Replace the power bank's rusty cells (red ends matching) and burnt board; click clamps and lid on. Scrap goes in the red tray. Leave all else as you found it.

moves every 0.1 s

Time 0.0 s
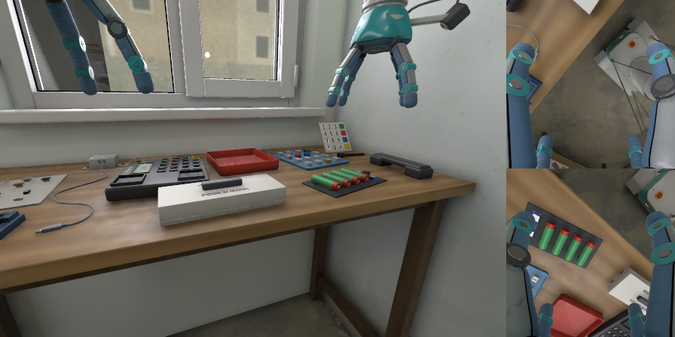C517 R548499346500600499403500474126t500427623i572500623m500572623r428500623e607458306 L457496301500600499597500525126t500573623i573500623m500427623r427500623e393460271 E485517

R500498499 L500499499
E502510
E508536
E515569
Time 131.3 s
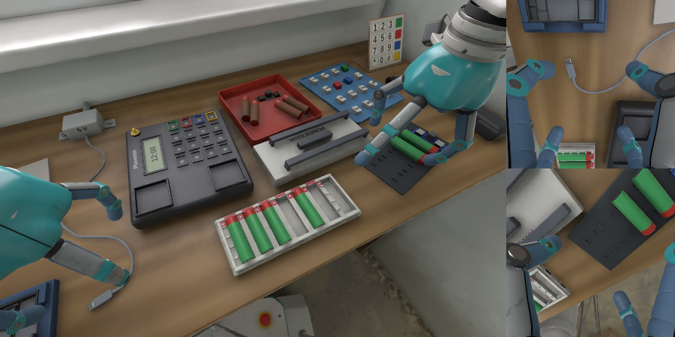C554 R557556310499600500555500417076t500455624i596500609m500545623r404500608e616467295 L454558267499600499407499536091t500552623i552500623m500448623r448500623e383506261 E493553

R542510523500496499500
R534514518501496500500
R524514512501497500500
R512510507
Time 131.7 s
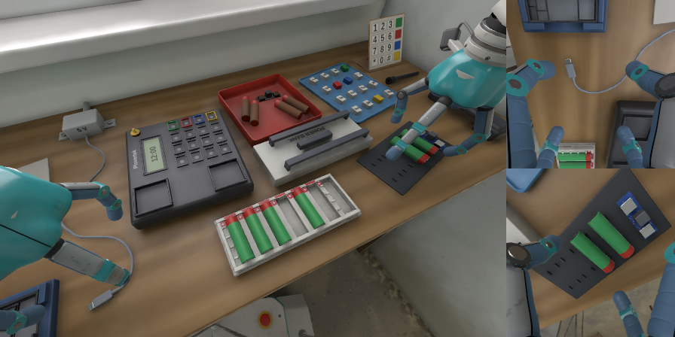C554 R569562317500600500559500419076t500455624i596500609m500545623r404500608e623466290 L454558267499600499407499536091t500552623i552500623m500448623r448500623e383506261 E493553

R505504502500499500500
hold
hold
hold
R499502499500500499500
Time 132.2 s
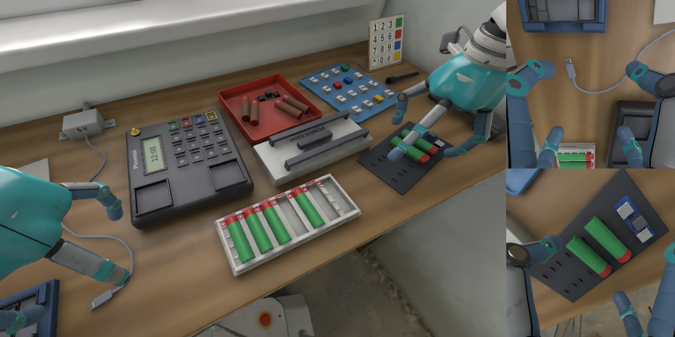C554 R570563317499600500560501420076t500455624i596500609m500545623r404500608e623467290 L455558267499600499407499536091t500552623i552500623m500448623r448500623e383506261 E493553

R498507499
R499511498
R499513498
R500511498
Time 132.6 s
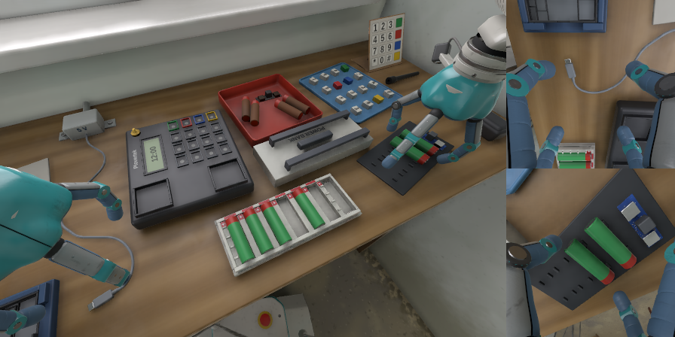C554 R569567316500600500560500420076t500455624i596500609m500545623r404500608e621470291 L455558267499600499407499536091t500552623i552500623m500448623r448500623e383506261 E493553

R500507499
R499503500
hold
R500499499
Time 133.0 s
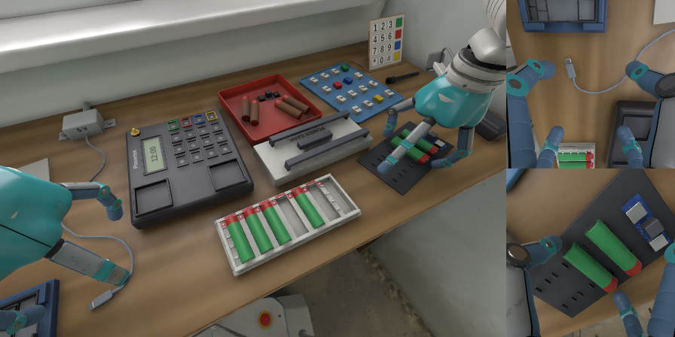C554 R569570317500600500560500420076t500455624i596500609m500545623r404500608e621472291 L455558267499600499407499536091t500552623i552500623m500448623r448500623e383506261 E493553

Rt500504500m500496500
Rt500512500m500488500
Rt500512500m500488500
Rt500511500m500488500
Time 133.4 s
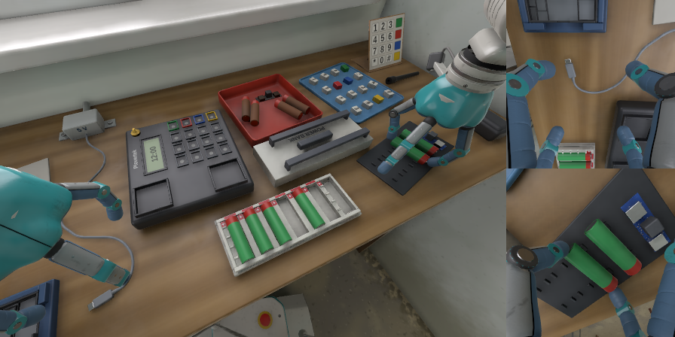C554 R569570316500600500560500420061t500464624i596500609m500538624r404500608e621472291 L455558267499600499407499536091t500552623i552500623m500448623r448500623e383506261 E493553

Rt500503499m500495499r501500501
Rt500506497i498500502m500490497r503500503
Rt500509496i494500505m500485495r505500504
Rt500510497m500486496r505500504
Rt500511498i494500505m500486497r505500504
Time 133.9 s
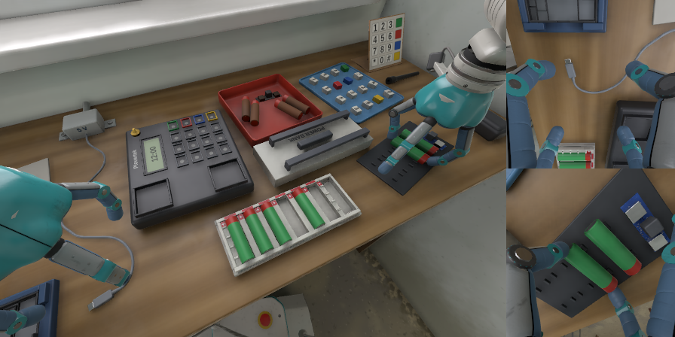C554 R569570316500600500560500420059t500464623i593500611m500536623r407500611e621472291 L455558267499600499407499536091t500552623i552500623m500448623r448500623e383506261 E493553

Ri495500504m500486497r505500504
Ri495500504r505500504
R500498500i495500503r506500504
R500493500
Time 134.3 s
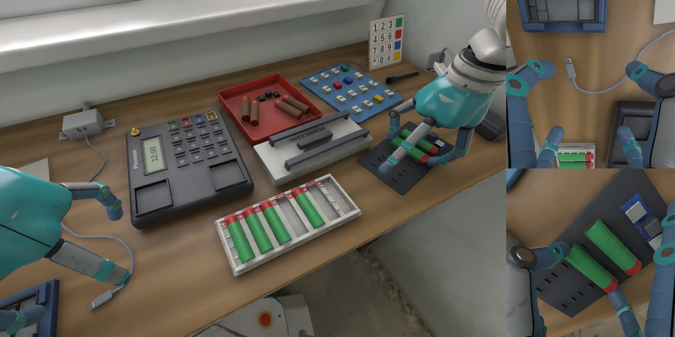C554 R569570316500600500560500420059t500464623i587500616m500537623r413500616e621472291 L455558267499600499407499536091t500552623i552500623m500448623r448500623e383506261 E493553

R499486499500501500500
R496477497500509500500i496500502r503500502
R491472495500519500500i494500503r504500502
R484474490500533500500
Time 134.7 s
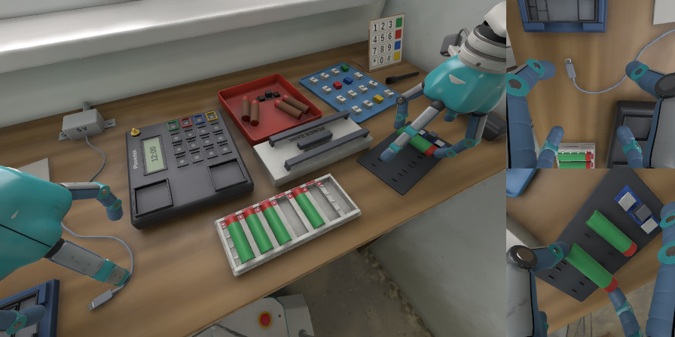C554 R568562315500600500548500412059t500464623i582500619m500537623r417500619e622468290 L455558267499600499407499536091t500552623i552500623m500448623r448500623e383506261 E493553

R477480486500544500500i495500503r502500501
R471487484500549500500i495500502r503500501
R469493482500551500500
R468497481500552500500e484514511
